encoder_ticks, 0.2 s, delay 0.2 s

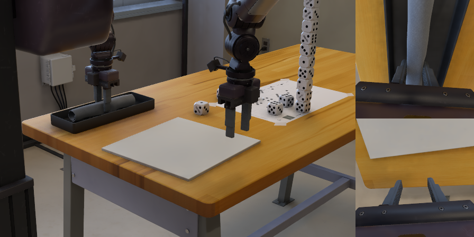R joints 90 41 -119 98 -61 -4 56, 459 -205 111, 0 0 -100, 100 -1 0, 52. L joints 68 46 -99 68 -61 -4 109, 511 340 34, -1 0 -100, -5 -100 0, 30. Torso joints 843. Base. Camera -675 -971 625, 72 61 -34, 65 -76 1
3074,2517,694,3163,1353,2004,2686,52,2825,2575,919,2819,1350,1999,3283,30,843,0,0,2048

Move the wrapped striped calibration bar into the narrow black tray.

3074,2517,694,3163,1353,2004,2686,52,2810,2550,917,2813,1362,1987,3301,18,843,0,0,2048
